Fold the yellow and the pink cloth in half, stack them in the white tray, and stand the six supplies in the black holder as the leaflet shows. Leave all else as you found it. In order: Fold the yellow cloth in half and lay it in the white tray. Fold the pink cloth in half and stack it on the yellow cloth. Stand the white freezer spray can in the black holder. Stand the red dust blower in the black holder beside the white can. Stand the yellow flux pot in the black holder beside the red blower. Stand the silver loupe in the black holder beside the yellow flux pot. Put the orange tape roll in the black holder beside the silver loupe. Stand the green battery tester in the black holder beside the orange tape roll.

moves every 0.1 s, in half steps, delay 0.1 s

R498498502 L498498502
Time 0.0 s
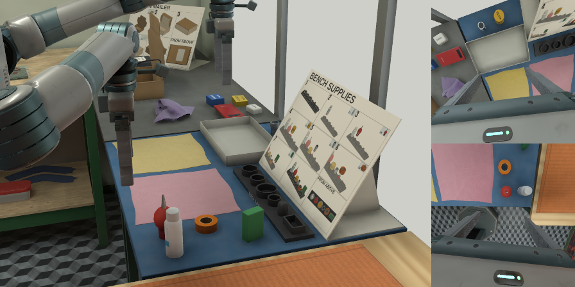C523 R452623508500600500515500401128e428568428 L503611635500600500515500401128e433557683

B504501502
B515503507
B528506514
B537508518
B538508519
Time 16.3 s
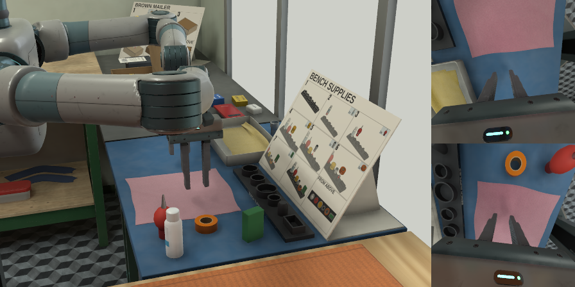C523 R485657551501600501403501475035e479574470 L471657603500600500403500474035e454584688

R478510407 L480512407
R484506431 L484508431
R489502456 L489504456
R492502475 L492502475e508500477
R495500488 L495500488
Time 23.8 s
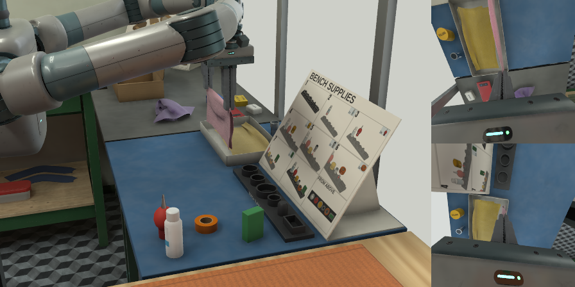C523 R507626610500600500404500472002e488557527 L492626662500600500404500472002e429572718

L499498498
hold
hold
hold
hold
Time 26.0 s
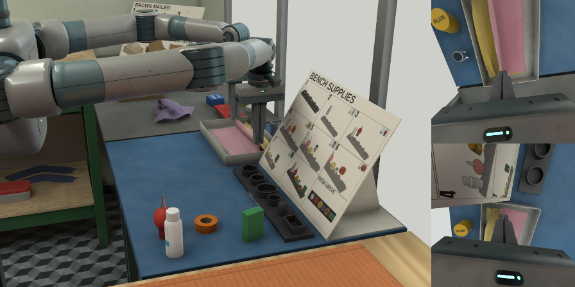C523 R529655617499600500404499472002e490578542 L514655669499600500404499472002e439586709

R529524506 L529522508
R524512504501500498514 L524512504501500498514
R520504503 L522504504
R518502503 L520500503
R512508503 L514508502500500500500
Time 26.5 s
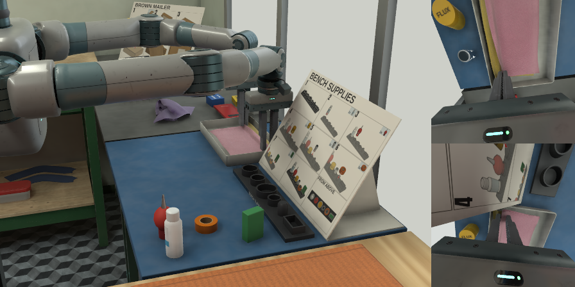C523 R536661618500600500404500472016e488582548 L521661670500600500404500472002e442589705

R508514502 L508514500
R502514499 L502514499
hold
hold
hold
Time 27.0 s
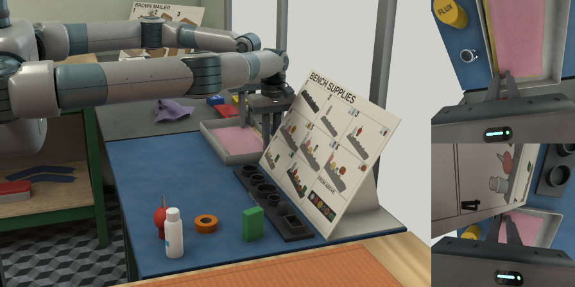C523 R538663619500600500404500472016e488584550 L523663671500600500404500472016e444590703

hold
hold
hold
hold
hold
hold
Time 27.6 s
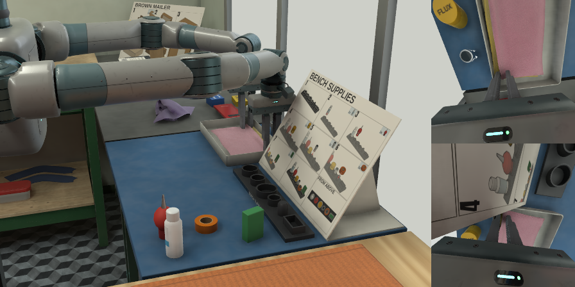C523 R538663619500600500404500472016e488584550 L523663671500600500404500472016e444590704

R499478498 L498478499
R497458497 L498458499500502500500
R492434498500498500500 L502438501500510500500
R484424500 L505428504500520500500
R471432500 L516428511500532500500
R457450499500498500540 L526434518500540500540
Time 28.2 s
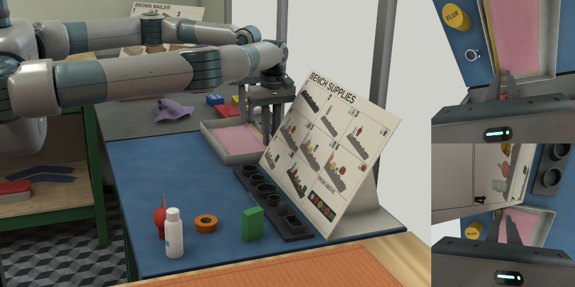C523 R537655619500600500404500472016e488580549 L523656671500600500403500476016e444587704

R444468485500498500540e507470458 L533444524501542498540e523468469
R435478464500496500523e510470432 L535456524501540498540
R430480431 L530468521501532498516
R425480403501496502500 L522474516502524499500
R426480384501496502500 L514484510502516501500
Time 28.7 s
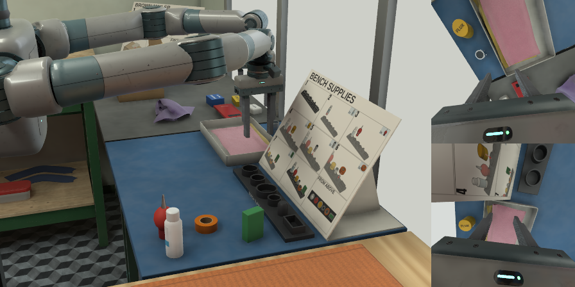C523 R527648615501600500405501470060e490572538 L529645676500600499400500502068e447581699

R428482375501496502500 L509488505
R430482371499494502500 L503494503500504500500
R432482369 L500496500
R432480369499496502500
R432482369499496504500
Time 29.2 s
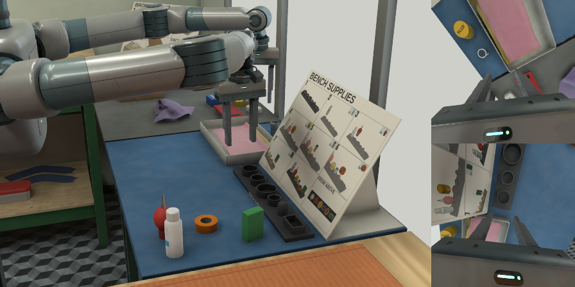C523 R513644592501600501406501467060e490567510 L531643677500600500400500510068e448580697

R432482369499496504500e468486375
R434482370497494503500
R433482372498494501500
R433482372
R431482371499496502500
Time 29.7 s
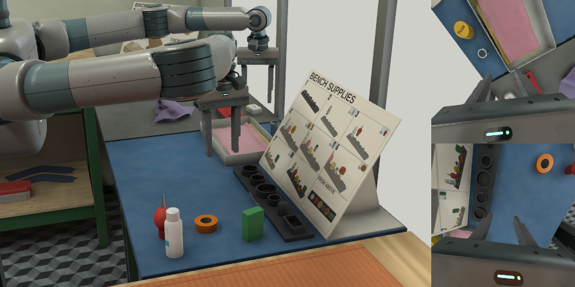C523 R500641566501600500407501464060e483564483 L532643677500600499400500510068e448579697

R431482371499496502500
R433480372499494502500
R433482374e420504385
R439482382499496502500e417508392
R444484393499496502500
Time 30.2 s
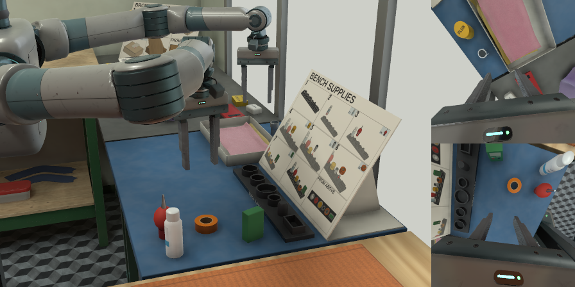C523 R487638541501600501408501461060e469565458 L532643677500600500400500510068e448580697

R455488415
R465490437498498501500
R476494460
R486494475
hold
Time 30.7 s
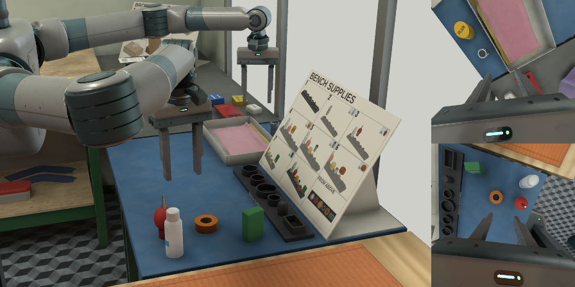C523 R479635524500600501409500459060e456567442 L531643677500600500400500510068e448580697

hold
R496498499
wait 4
R497498503 L497498503
hold
hold
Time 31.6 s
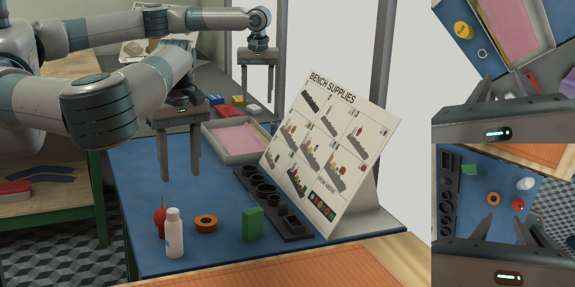C523 R478635523500600500409500459060e455567441 L532643677500600500400500510068e448580697

hold
hold
L496498501 B500499499
B502492489
B506480472
R502502494 B509469458
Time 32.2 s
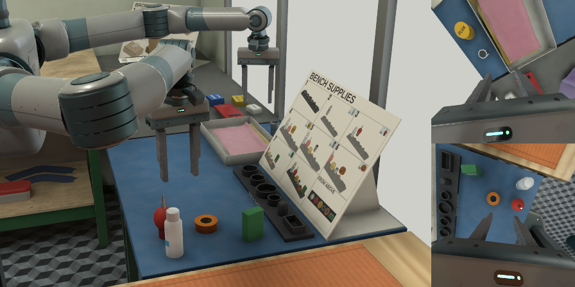C523 R478635521500600499408500460060e454567439 L533644675500600499401500511068e450580695

B509467455
B507473464
B504486481
hold
hold
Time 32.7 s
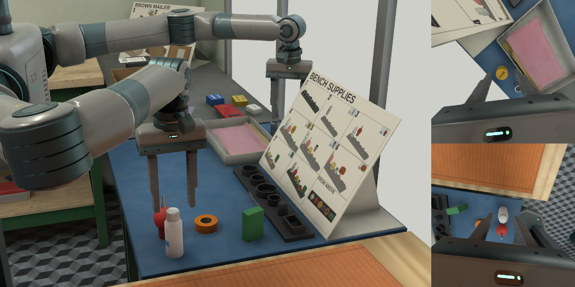C523 R477636490499600501404500473060e442567414 L551643635499600501403499524068e471579669

hold
hold
hold
hold
hold
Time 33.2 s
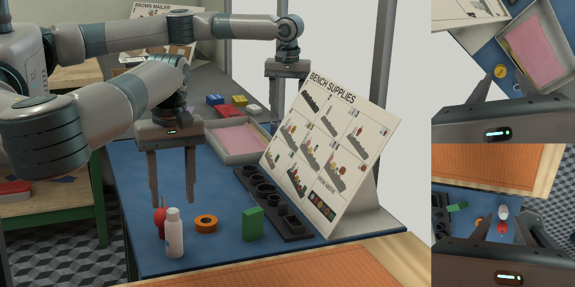C523 R476635493500600500404500472060e442567415 L551643638500600500403500524068e471580669

hold
hold
hold
hold
R498514502
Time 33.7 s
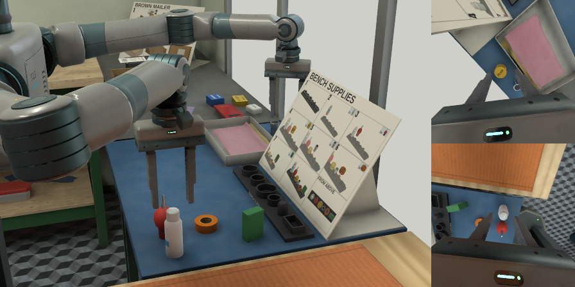C523 R476635493500600500404500472060e442567415 L550643638500600500403500523068e471580669

R496532501
R496556501
R496572501
R496576501
R496572501
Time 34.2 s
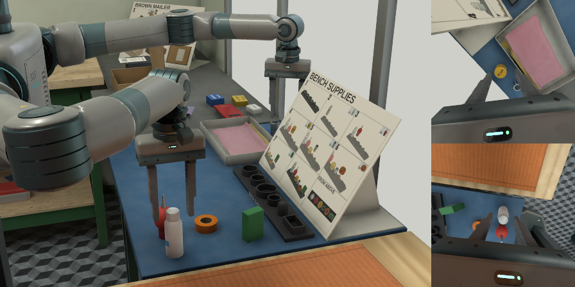C523 R476644493500600500404500472060e443571415 L550643638500600500403500523068e471580669

R498560502
R498546502e506514501
R498530500e504510501
R498516500e504504502
hold
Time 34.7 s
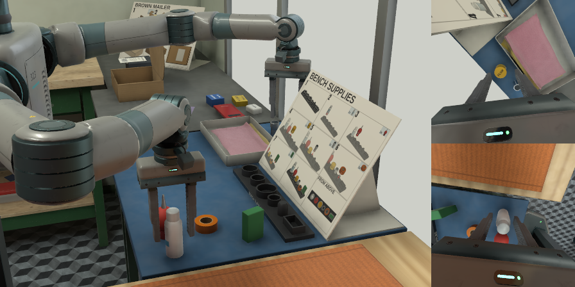C523 R476655493500600500404500472060e444576415 L551643638500600500403500523068e471580669

hold
hold
R498498502500500498471
hold
hold
R498498502500500500500
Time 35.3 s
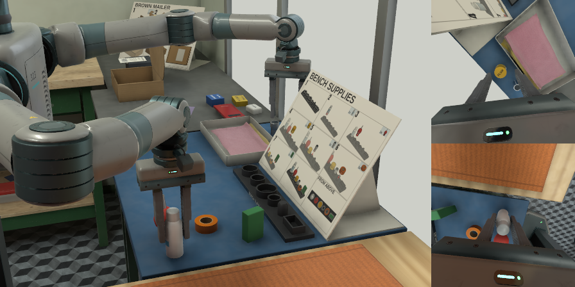C523 R476656493500600500404500472035e444576415 L550643638500600500403500523068e471580669

hold
hold
R500482502 L503512504
R501466504 L509528507
R510454515 L515538510
R522452533 L515538508
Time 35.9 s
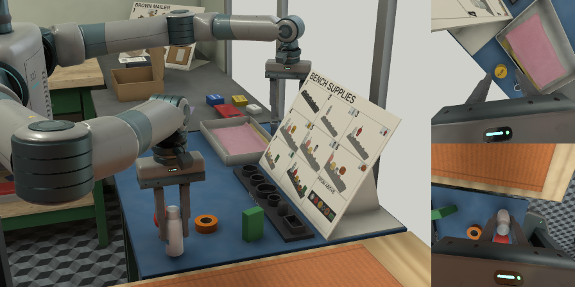C523 R476654493500600500404500472035e444575415 L551645639500600500403500523068e471581669

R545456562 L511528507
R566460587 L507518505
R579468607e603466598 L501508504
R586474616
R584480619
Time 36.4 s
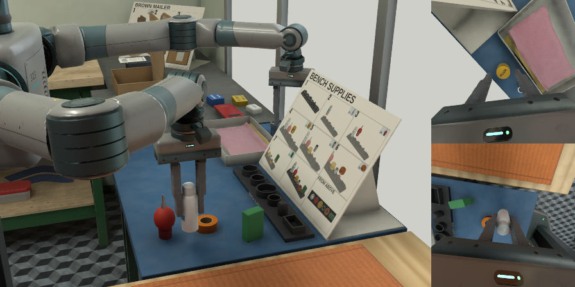C523 R486646505500600500404500472035e456570426 L554651640500600500403500523068e472584666

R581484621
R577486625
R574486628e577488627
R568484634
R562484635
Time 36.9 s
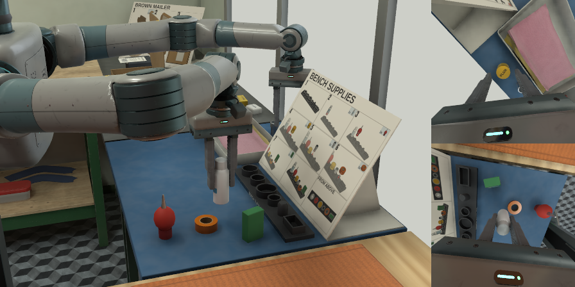C523 R502643529499600500404499472035e474566449 L554651640500600500403500523068e472584667

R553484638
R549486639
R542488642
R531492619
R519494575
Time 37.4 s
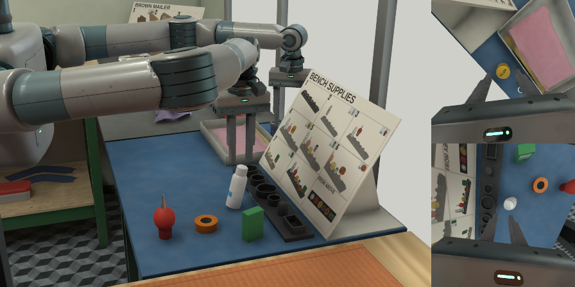C523 R514640556499600500404499472031e485565477 L554651640500600500403500523068e472584667

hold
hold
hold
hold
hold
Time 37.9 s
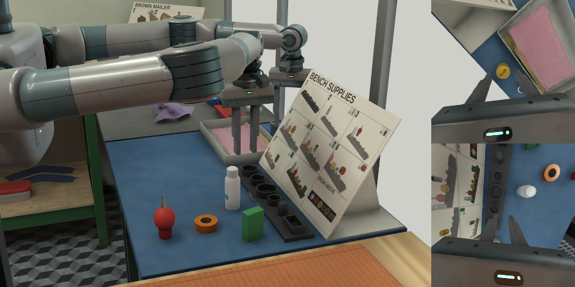C523 R516640566500600500404500472031e487565486 L554651640500600500403500523068e472584667

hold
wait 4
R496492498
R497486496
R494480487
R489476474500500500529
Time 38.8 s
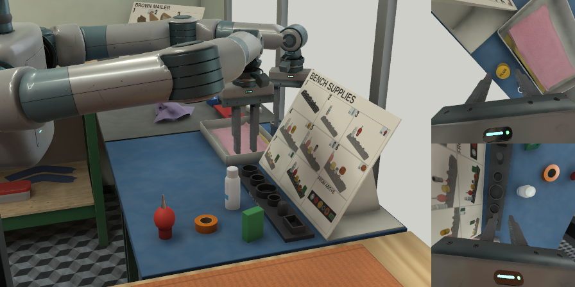C523 R516639566500600500404500472031e487565486 L554651640500600500403500523068e472584667

R479476443
R468480415
R462486398
R462494400
R468498417
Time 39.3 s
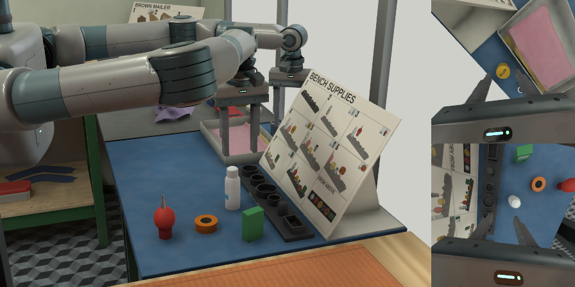C523 R512635553501600500404501472060e484563474 L554651640500600500403500523068e472584667

R474500436
R483500460
R489500474
hold
hold
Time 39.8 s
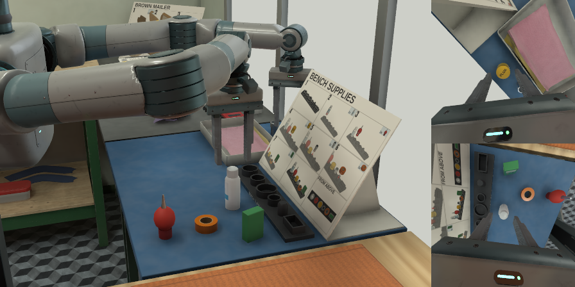C523 R508635542500600500404500472060e480563462 L554651640500600500403500523068e472584667

hold
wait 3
R496514499
R498532502e505516505
R498556502e507526505
R498572502
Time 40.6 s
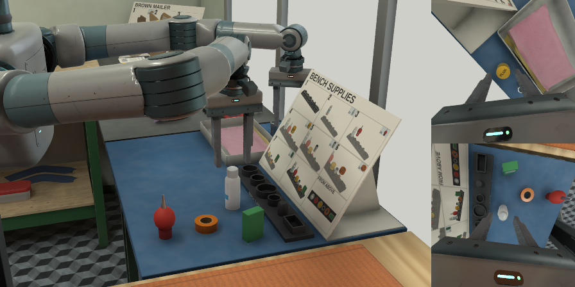C523 R508637542500600500404500472060e480564461 L554651640500600500403500523068e472584667

R498578500
R496574499
R498560500
R498546500
R498530500
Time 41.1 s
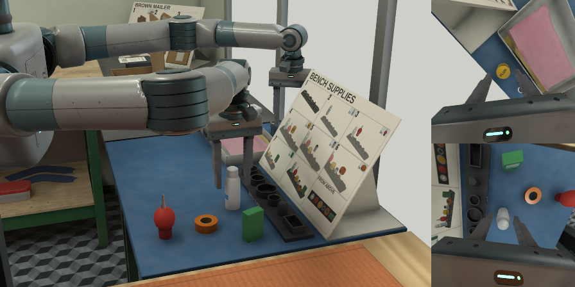C523 R508651542500600500404500472060e481571462 L554651640500600500403500523068e472584667

R498516500
R498506500
hold
hold
R498498500500500500471
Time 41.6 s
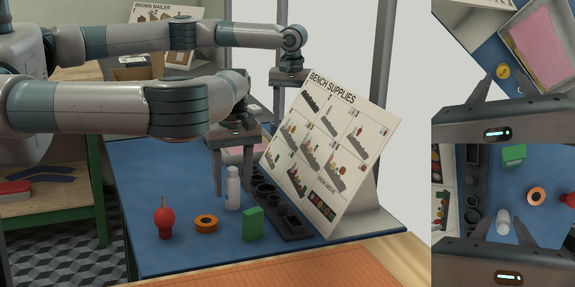C523 R508656542500600500404500472060e482574462 L554651640500600500403500523068e472584667

hold
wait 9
R498498498
hold
hold
R498484500
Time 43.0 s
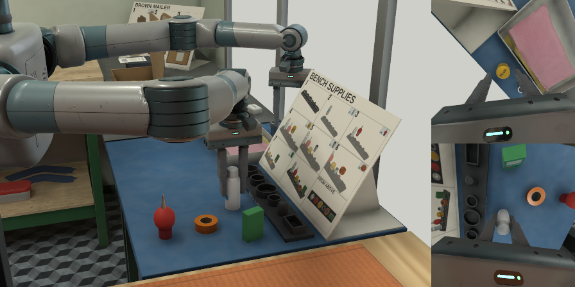C523 R508656542500600500404500472035e482574462 L554651640500600500403500523068e472584667

R498470502
R501458510
R505454523
R516450552
R524450582
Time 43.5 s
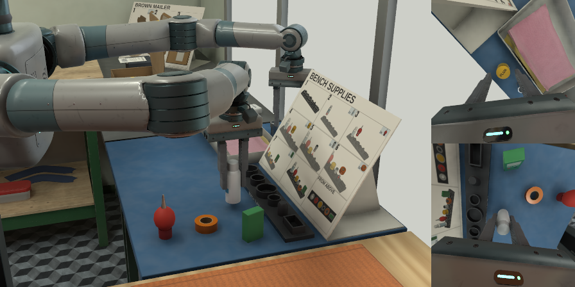C523 R508651543500600500404500472035e482571463 L554651640500600500403500523068e472584667

R533454605
R536460617e529478621
R537468622
R537474620
R534488613
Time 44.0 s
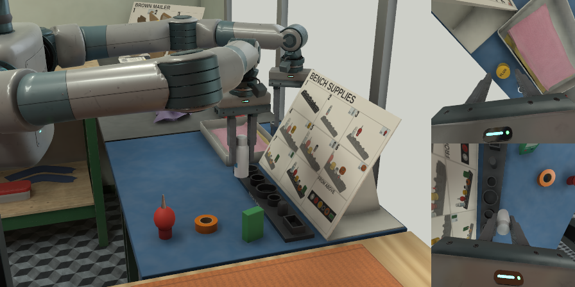C523 R514642562499600499404499472035e487567483 L554651640500600500403500523068e472584667

R530500601
R521510573
R512514546
R505516521
R501516506
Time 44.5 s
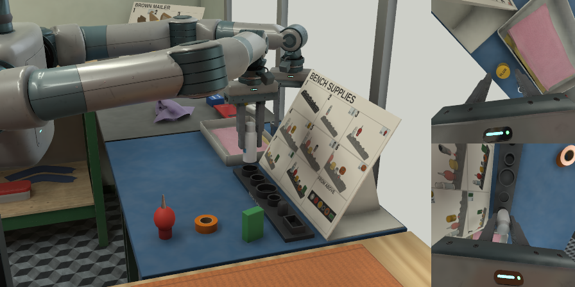C523 R520642581499600499404499472035e489568502 L554651640500600499403500523068e472584667

R500512500
R500508500
hold
hold
hold
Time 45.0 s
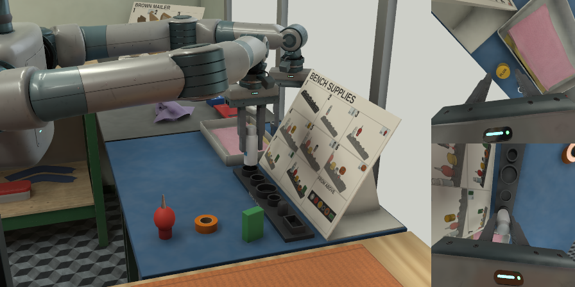C523 R521645582500600500404500472035e490570503 L554651640500600500403500523068e472584667

hold
R496498498
hold
R496504498
R496510498
R496518499
R496522499
R496526499
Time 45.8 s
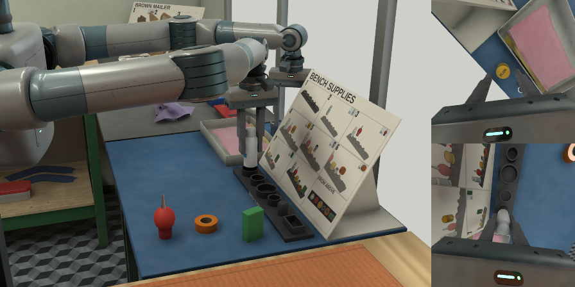C523 R521647582500600500404500472035e490571503 L554651640500600500403500523068e472584667

R498528500
R498526498
R498520498
hold
hold
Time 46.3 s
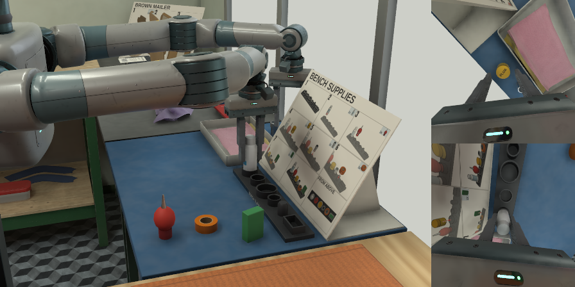C523 R520652582500600500404500472035e490574503 L554651640500600500403500523068e472584667

hold
hold
R498498498500500500521
R498494498
R498478498
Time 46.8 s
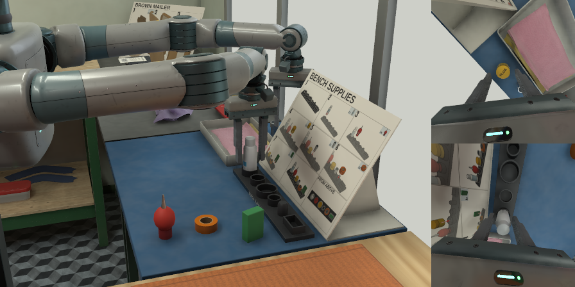C523 R520653582500600500404500472056e490574503 L554651640500600500403500523068e472584667

R496454498
R493424493
R488402486500500500516
R477386471
R466380451
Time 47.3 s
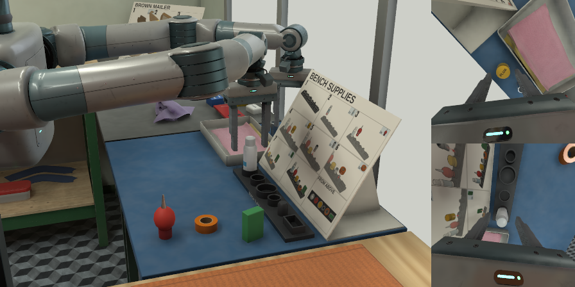C523 R520641581500600500404500472072e489569502 L554651640500600499403500523068e472584667

R451392427
R437410409e476442404
R425436394
R420458387
R414480382
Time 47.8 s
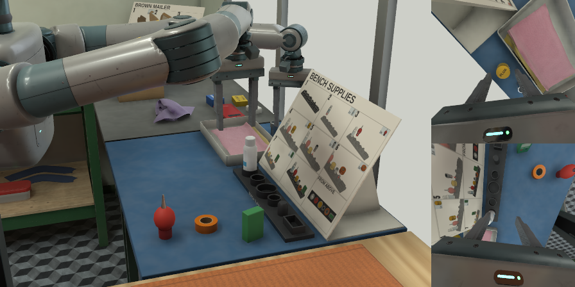C523 R509622566501600500404501472072e485556486 L554651640500600499403500523068e472584667

R415498378
R413512378
R413522378
R412528380500500502500e449522381
R414534382e442524382
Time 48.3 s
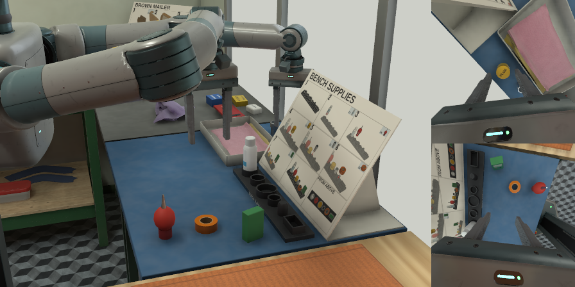C523 R493623542501600500404501472072e477555461 L554651640500600500403500523068e472584667

R416540383e436528383
R418544385
R423542393
R429540406
R443532426
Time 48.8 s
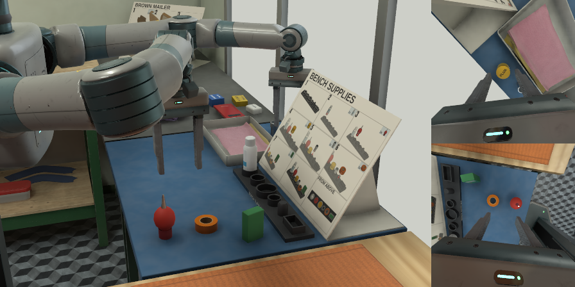C523 R477631519501600501404501472072e464561437 L554651640500600500403500523068e472584667

R457526444
R470516464
R483510478
hold
hold
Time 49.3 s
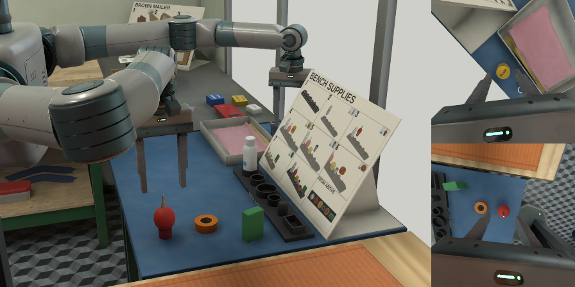C523 R470635510500600500404500472072e456566426 L554651640500600500403500523068e472584666

R496498499
hold
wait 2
R498514502
R499534504
R498560504e512530503
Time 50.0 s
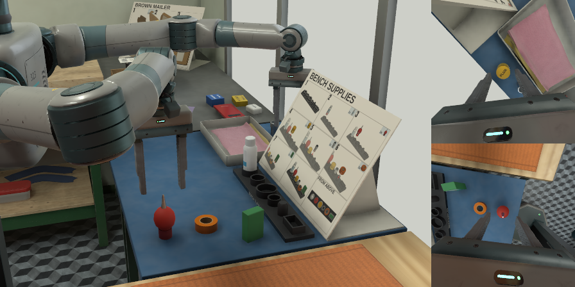C523 R470637509500600500404500472072e455566426 L554651640500600500403500523068e472584666

R498576504e513538506
R498580502e512540503
R498574502
R498560502
R498548500
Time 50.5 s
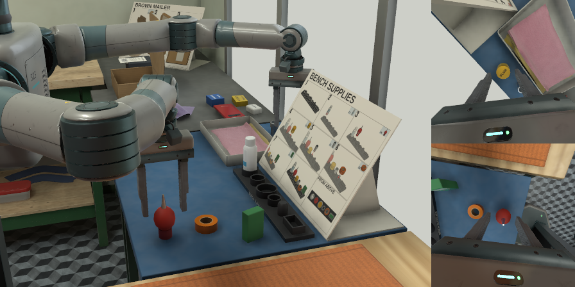C523 R470651510500600500404500472072e457573426 L554651640500600500403500523068e472584666

R498530502
R498518500
hold
hold
hold
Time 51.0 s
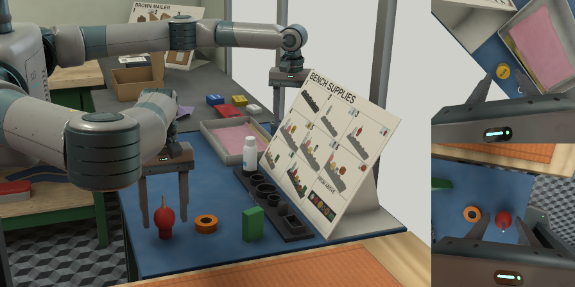C523 R470657510500600500404500472072e458577427 L554651640500600500403500523068e472584667

R498498502500500500469
hold
hold
hold
hold
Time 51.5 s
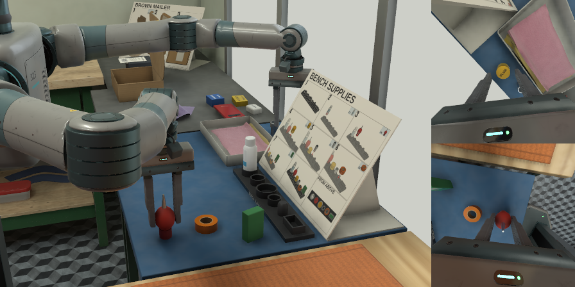C523 R470657510500600500404500472044e458577427 L554651640500600500403500523068e472584667

hold
R498484502
R500468502
R507458511
R519456523
R541456545
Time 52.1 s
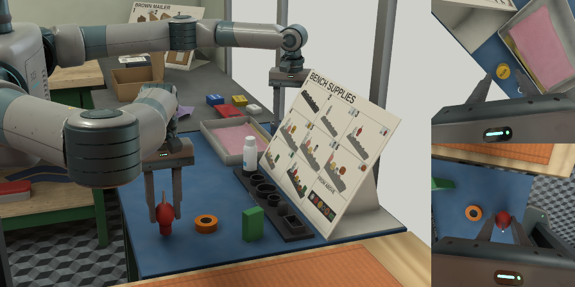C523 R470653510500600500404500472042e458576427 L554651640500600500403500523068e472584666

R564458569e558468570
R580464587
R587472596
R590478598
R590480598
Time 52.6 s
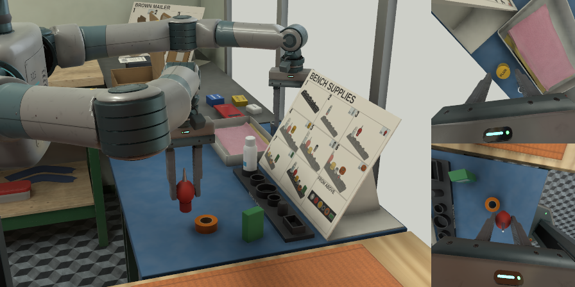C523 R482646523499600500404499472042e469570440 L554651640500600500403500523068e472584666

R592482598
R592482600e555490610
R592484600
R592484600
R592486598
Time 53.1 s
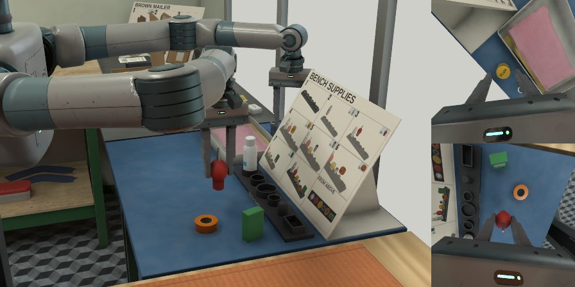C523 R501642543499600500404499472042e480568461 L554651640500600500403500523068e472584667

R590490598
R589498594
R582508587
R562516564
R539522541
